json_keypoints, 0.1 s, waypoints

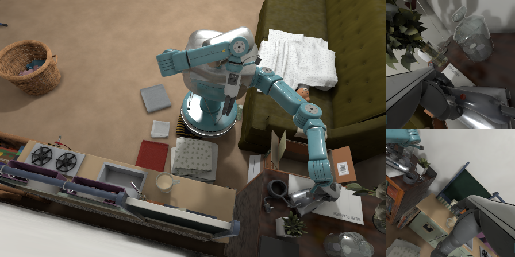R 466 77 1026, 0 0 -100, 100 0 0, 96, tips 15 -12 123, 21 106 124, 4 106 125. L 710 538 848, 0 0 -100, -11 -99 0, 47, tips 15 -16 124, 22 -77 125, 4 -78 125. Camera 1023 14 1798, -46 -6 -89, -23 97 5
{"right": {"points": [466.1, 76.5, 1145.9, 408.1, 76.9, 1025.9, 524.1, 77.0, 1025.9], "thumb": [15.0, -12.0, 123.1], "index": [21.2, 105.6, 124.3], "middle": [4.0, 106.3, 125.3]}, "left": {"points": [709.7, 537.7, 968.0, 706.2, 504.4, 848.1, 713.7, 570.7, 848.0], "thumb": [14.6, -16.1, 124.0], "index": [21.6, -77.1, 125.4], "middle": [4.2, -78.4, 125.0]}}

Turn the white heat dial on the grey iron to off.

{"right": {"points": [466.9, 77.4, 1145.2, 409.0, 77.4, 1025.2, 525.0, 77.4, 1025.2]}, "left": {"points": [710.0, 539.0, 965.6, 688.3, 512.1, 845.7, 731.8, 565.0, 845.5], "thumb": [14.8, -15.9, 124.0], "index": [21.6, -77.2, 125.4], "middle": [3.4, -82.5, 126.4]}}
